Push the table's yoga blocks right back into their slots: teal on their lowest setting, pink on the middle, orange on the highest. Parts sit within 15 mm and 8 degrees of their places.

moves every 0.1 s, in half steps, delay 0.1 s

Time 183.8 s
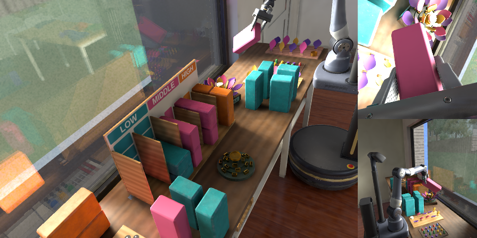C537 R598666670452587491416451477055e710615666

R513478461513490502500
R508488482507494502500
hold
hold
R501500502
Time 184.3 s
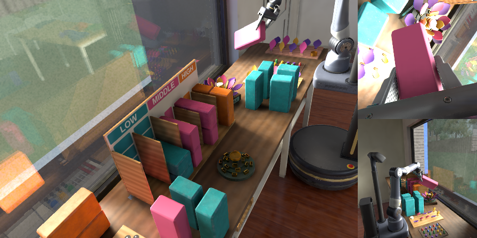C537 R601661660451587499419454465055e714614663

hold
hold
hold
R503500503
hold
hold
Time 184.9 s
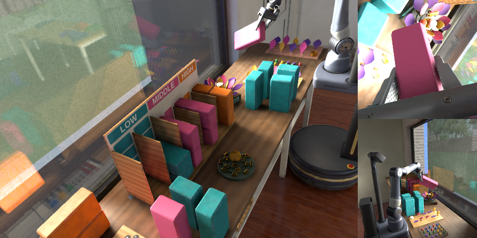C537 R601661660451587499419454465055e714614663

hold
B499502500
B496509500
B492519500
R501498496 B488530499
B485538499
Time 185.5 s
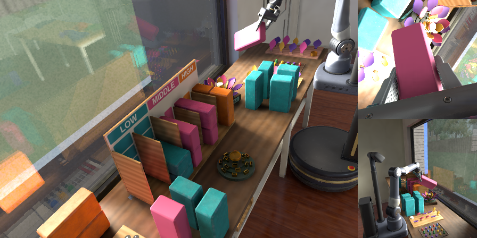C537 R599661653451587499419454465055e712614655

B482545499
B479551499
B477556499
B476559499
B476560499
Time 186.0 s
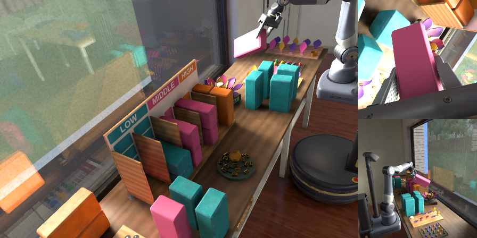C537 R593661622451587499418454465055e706614624

B476560499
B476559499
B477556499
B479550499
B482543499
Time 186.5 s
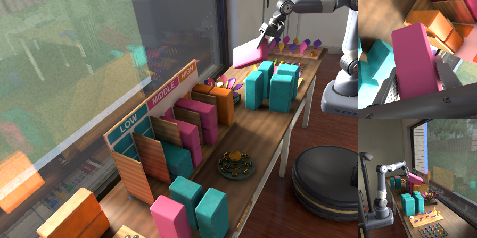C537 R587661591451587499418454466055e700614597

B485537500
B489528500
B493518500
B497508500
B497507500
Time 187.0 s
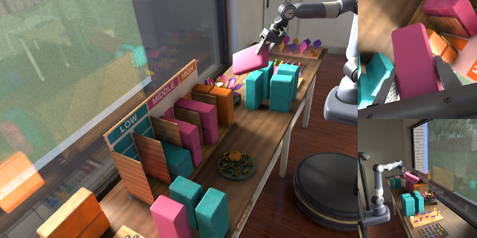C537 R583661575451587499418454466055e697614578

B495517500
B491533500
B487545501
B485551501
B484555501
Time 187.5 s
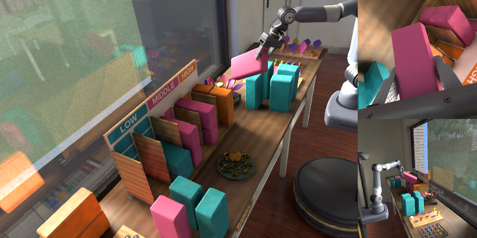C537 R578661557451587499418454466055e691614559

B485551500
B487545500
B490534501
B494520501
hold
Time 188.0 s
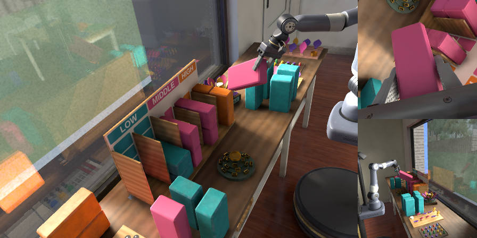C537 R571661534451587499418454465055e684614537

hold
hold
hold
hold
hold
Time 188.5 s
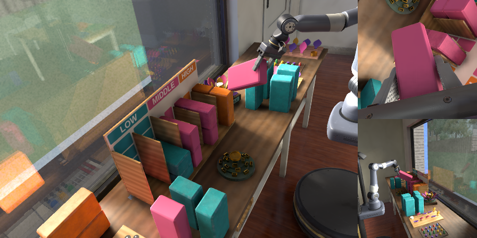C537 R571661535451587499418454465055e684614537

hold
R495512487506498500500
R487530471513494500500
R479550454518490498500
R473562444523488498500
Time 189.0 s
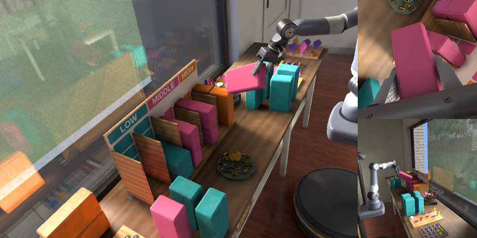C537 R568667529452588504419458458055e680615535

R470570436527486499500
R473570437527486499500
R476570439526486501500
R476572439526486501500
R480570439524488502500
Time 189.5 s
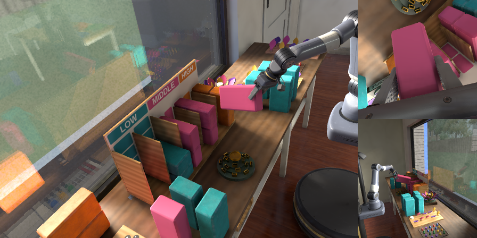C537 R560686513451585519425470441055e669619528

R484570438524488502500
R496568436522488501500
R507566431519488499500
R513566429519486499500
R511568432519486499500
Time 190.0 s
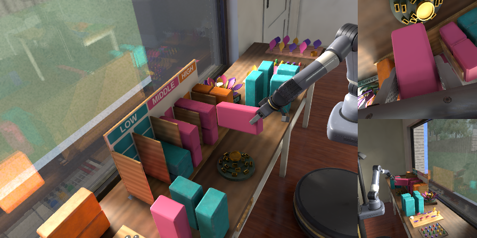C537 R558705495448580531433484428055e658626516

R495572446519488499500
R474576465520488501500
R451570499516488503500
R431556527511490502500
R422542550510494503500
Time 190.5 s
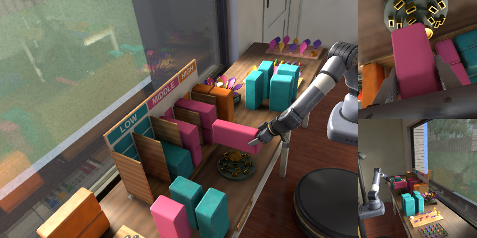C537 R551725486444574538441497419055e647639503

R426530555506496504500
R442518546503496503500
R464510535503498503500
R483502517
hold
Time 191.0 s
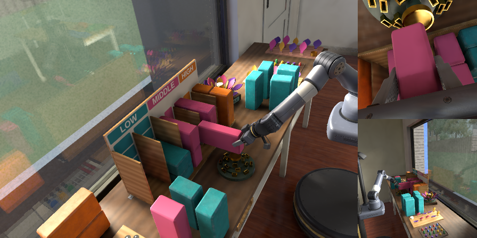C537 R535732496441571540444500417055e636649506

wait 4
R503496501
hold
R503496501
hold
hold
R495496508
R484496514
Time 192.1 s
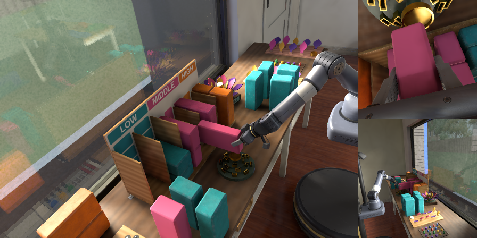C537 R535732497441571540444500417055e636649506

R473496520
R468496524
R463496528
R456498531
R448508538
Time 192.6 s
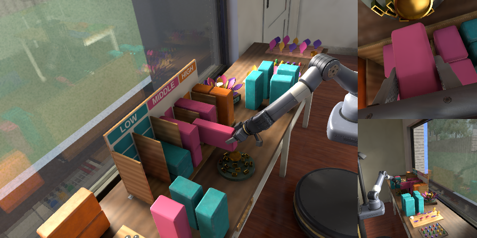C537 R526731503441571540444500417055e630654510

R443518542
R445534541
R450546537
R454554532
R456554531
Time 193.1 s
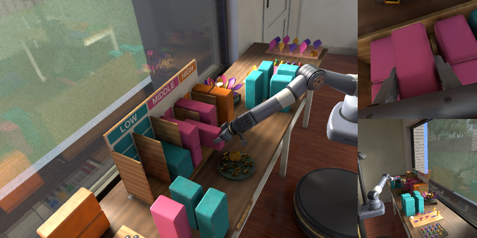C537 R511741513442571540444500417055e620671514

R461556527
R472550523
R483536512
R492520507499500503531
R498508505
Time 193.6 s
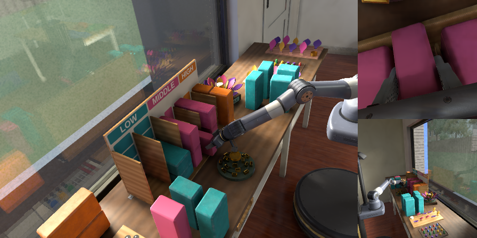C537 R502754519441571539444500417055e614686516

hold
hold
hold
hold
R506496498
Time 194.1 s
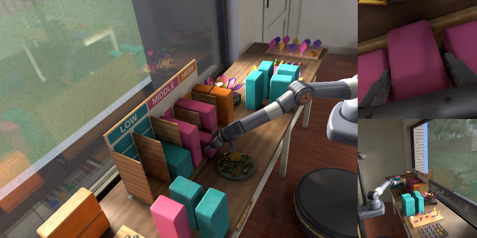C537 R501755519441571539444499417086e614686516

R514496493
R524498485
R535498479
R540496475
R535496479
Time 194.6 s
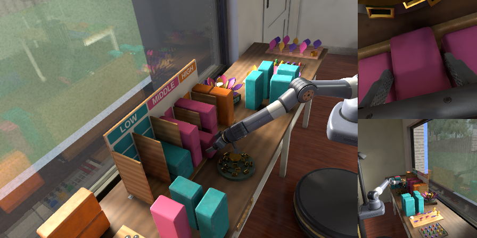C537 R506755516441570539444499417086e616681515

R527498486
R514498493
hold
hold
R503498501500500500464
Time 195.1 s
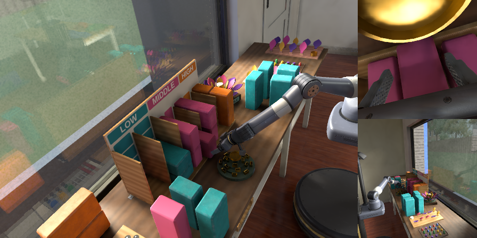C537 R511755513441570539444499417086e618675512

hold
hold
hold
hold
hold
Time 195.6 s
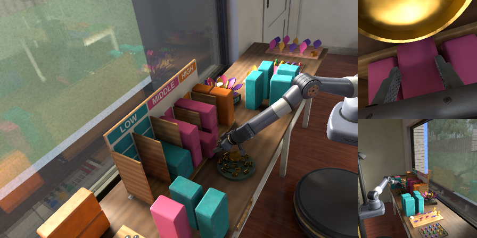C537 R511755513441570539444499417050e618675512

R501498502
R494498506
R486498514
R479498518
R473496520
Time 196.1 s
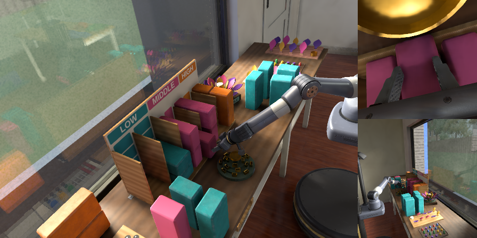C537 R509755514441570539444499417050e617678514

R470498522
R471498521
R478498516
R486498514
hold
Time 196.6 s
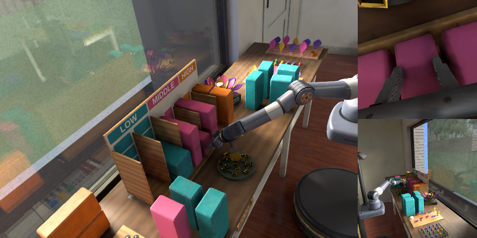C537 R502755519441571539444499417050e614687516

R499496504
hold
R501498502
hold
R503496501
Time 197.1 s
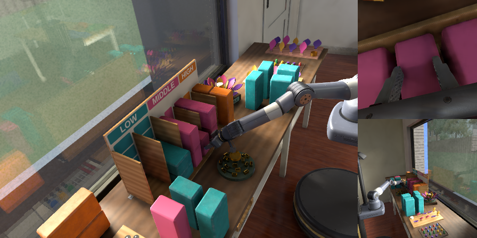C537 R501755520441570539444499417050e614688517

R513490495
R529482487
R555466486497504499500
R575454501494510496540
R584448525491516493540
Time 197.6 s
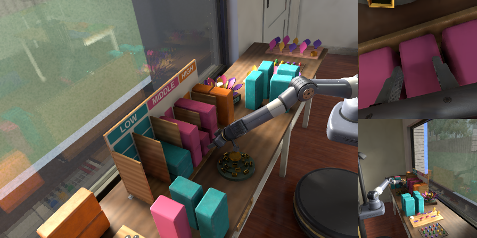C537 R508750518442571540442499418050e619671516

R584452550488522490540
R580454569485526488540
R575458577485526488536
R572462580488526490500
R571462583488526490500
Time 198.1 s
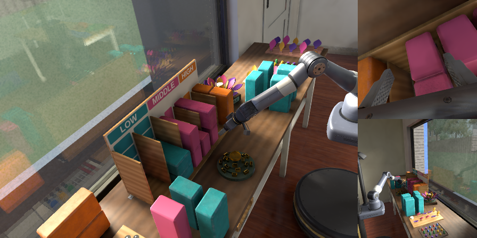C537 R527739532455580541428496430087e627653523

R569462584486526490500
R569464584486526490500
R566466582486526490500
R566466582488526491500
R566466582488526491500
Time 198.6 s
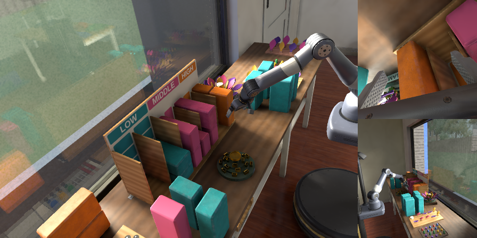C537 R546729554473588539413495450105e637639535

R564466581487526492500
R565466585487526494500
R565468585487526494500
R564470583487524494500
R560470584488524496500
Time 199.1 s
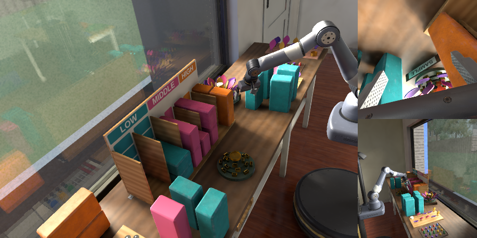C537 R565720579489594531403496476105e649630549

R559468587489526498500
R555470586490526497500
R554470591489526498500
R554472589489526498500
R554474589489528500500
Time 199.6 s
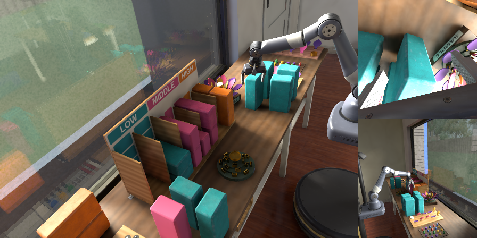C537 R578713601497597523400497498105e654628557

R554476589487528500500
R554480591487526500500
R556484590490526502500
R557486588490528502500
R558488590488530502500
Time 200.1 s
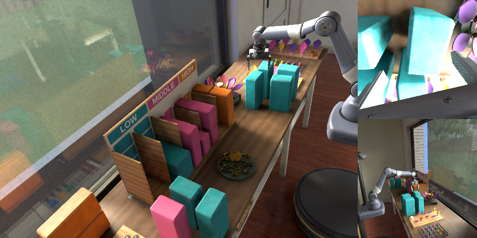C537 R593707626501599512403498523105e659630570

R557490586488528502500
R557494579488526502500
R546496562492520503500
R531496540496514501500
R517496517
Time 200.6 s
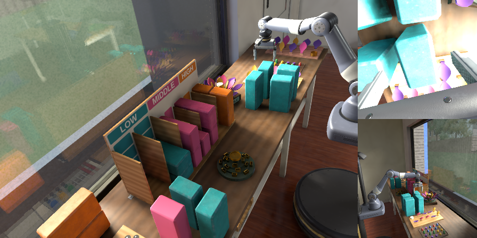C537 R607705649500600501412500547105e662636584

hold
R501500497500500500500
hold
R502502499
R503516501
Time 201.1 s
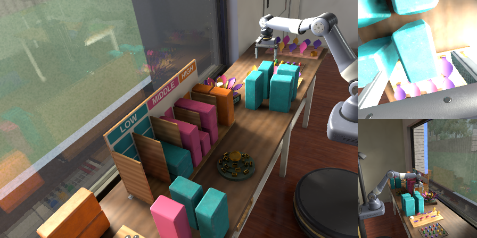C537 R609705651500600500413500550105e662637586

R505534502
R505550502
R505558502
R505558502
R504552501500500500494
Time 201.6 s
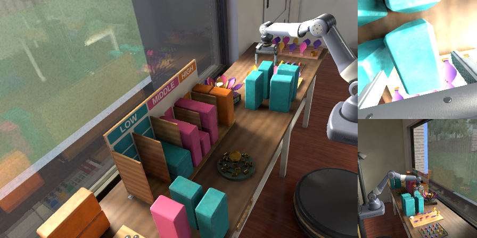C537 R610718652500600500413500550105e661640588

R502538499
R502522499
hold
hold
R502498499501500502460
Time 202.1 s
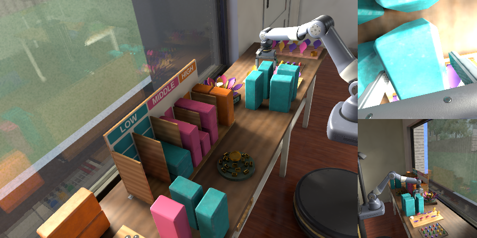C537 R610724652500600499413500550099e661641589

R502498499501500502460
R502498499500500500462
hold
hold
hold
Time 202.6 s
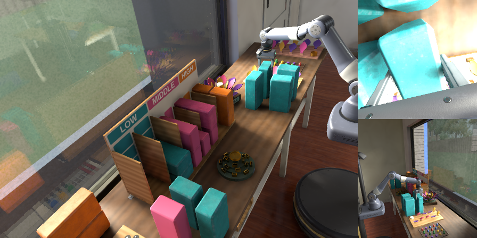C537 R610724652500600499413500550059e661641589

R501496497
R502480499
R502458499503500501500
R504428505506500504497
R502404512510502509500
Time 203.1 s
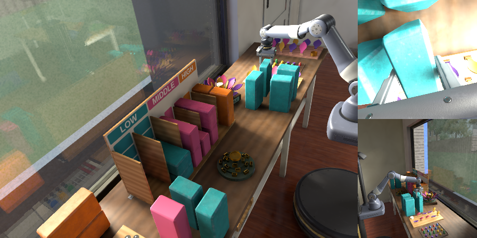C537 R610716653499600501413498550055e662638587

R499400515517504517500
R495408515523504522500
R491416512526504525500
R486426507525504527500
R485436499525504529500
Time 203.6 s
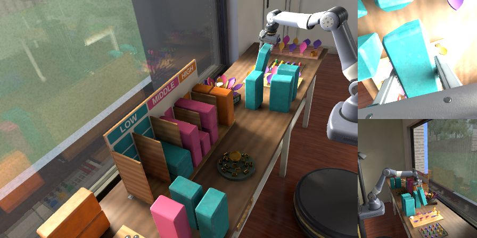C537 R608692656479595521418471550054e671627577

R484442491524502530500
R482444479521502529500
R479446471521502529500
R477448455520500531500
R477450442519500534500
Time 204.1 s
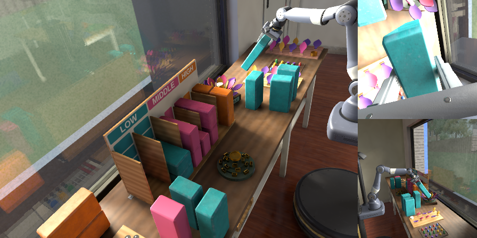C537 R603678651457581539430442543054e680620565

R477454432516498532500
R476456423516498532500
R477458419516498532500
R481462420513496531500
R488472436509496524500
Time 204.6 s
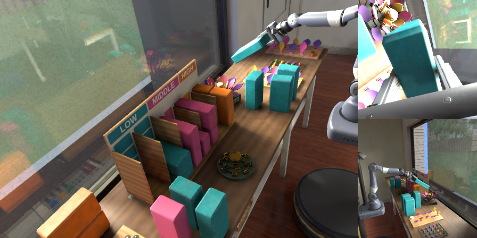C537 R596666629432554549454416529054e695613543

R493482458506498517500
R495490481
R500496494
hold
hold
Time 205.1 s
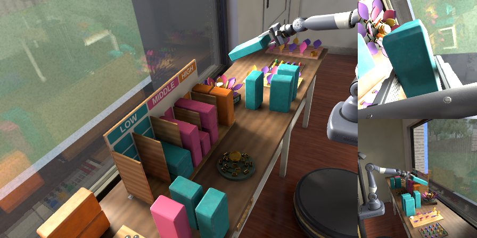C537 R595663623428548550460412527054e698613540

hold
R501498502501500502500
R500500500
hold
hold
R500498500
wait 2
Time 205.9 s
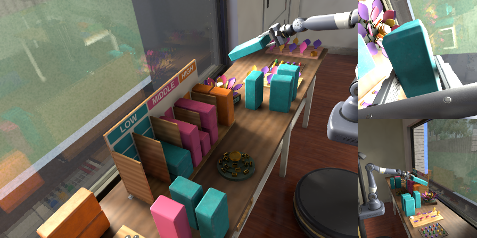C537 R594664623428548550461412527054e698613540

B500504500
B500511500
B501519500
B501526500
B501533500
R501498497503500501500 B501540499
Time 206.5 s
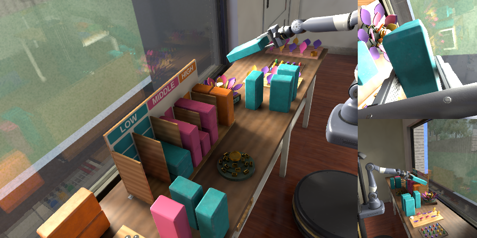C537 R590664617428548550461412527054e694613534

B501546499
B501552500
R499498498 B501557500
B502560499
B502564499
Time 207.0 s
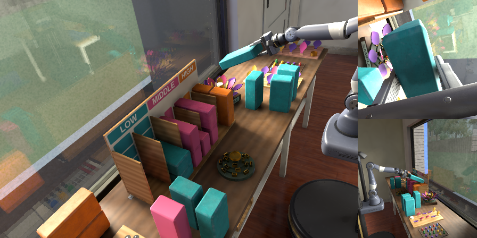C537 R573663593428547551461412526054e675613507

B501567500
B501569500
B502570499
B502570499
B502570500
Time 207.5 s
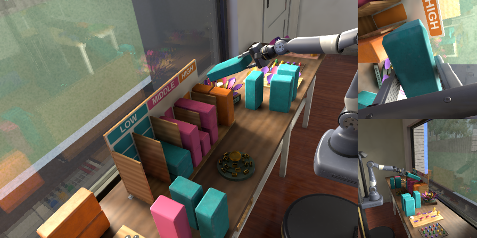C537 R554663565428547551461412526054e657613482

B502568500
B502565499
B501563499
B501558500
B501554500
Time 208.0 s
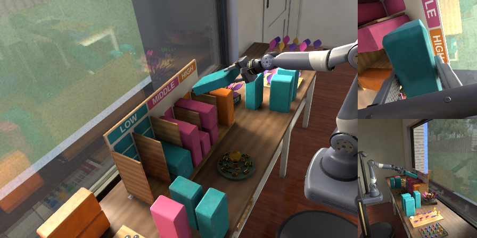C537 R531663532428547551461412526054e632613447

B501549500
B501544499
B501536499
B501530500
B501522500
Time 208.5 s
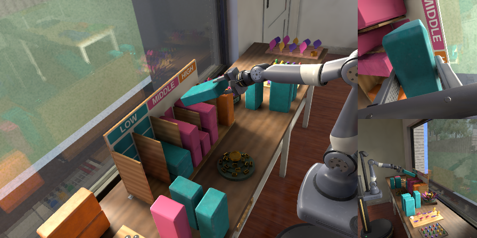C537 R517663513428547551461412526054e619613429

B500515500
B500507500
hold
hold
hold
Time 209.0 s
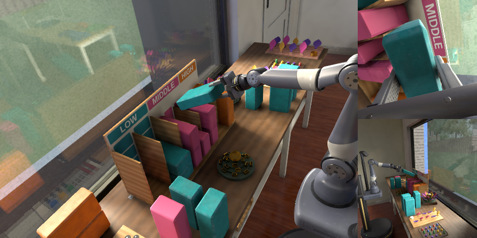C537 R514663509428547551461412526054e617613425

hold
R499502479505500507500
R494506455507498514500
R493510428511496519500
R491516410513496523500
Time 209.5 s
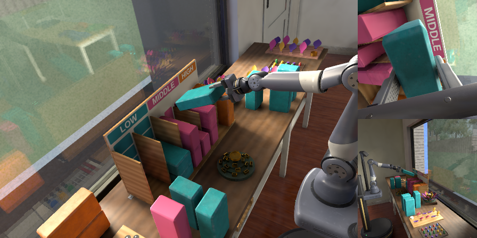C537 R513664504425542552466409524054e619613424

R491522399513494525500
R494526402513494523500
R495534404512494521500
R495540410509494518500
R495552415508494516500
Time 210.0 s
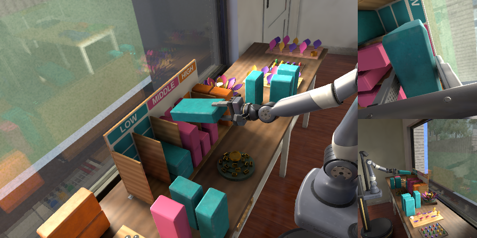C537 R511673476416517552487401510054e623613421

R492560420507494512500
R487566428505496509500
R485572435505496507500
R488580445504498505500
R496588455503502503500
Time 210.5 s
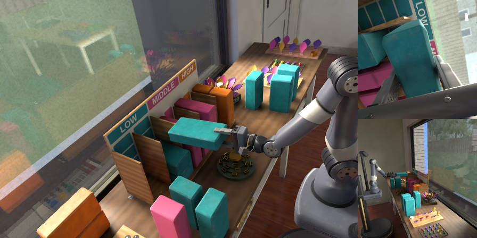C537 R509689457413507549495400505054e605614424

R506590470503506501500
R515590482502508499500
R517568494502508499500
R515544501502506499500
R511520502
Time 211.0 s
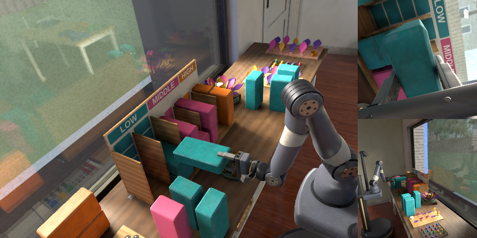C537 R510712449416505554496400503054e573626419

R505504502500502500500
hold
hold
R492500507
R481504513
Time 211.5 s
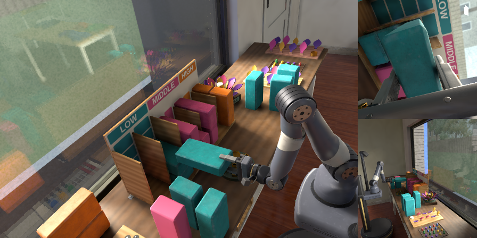C537 R511715449417506556495400503054e570628418

R473506520
R468506524
R467506525
R468508524
R470506524
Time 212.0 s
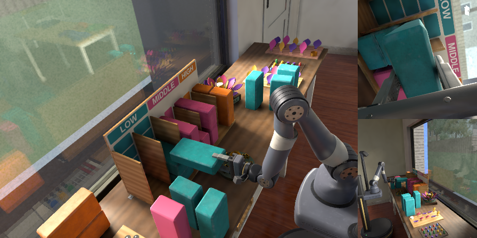C537 R503717454417506555495400503054e566631422

R468504522
R463504526
R455504533499500503500
R445506541
R436506547
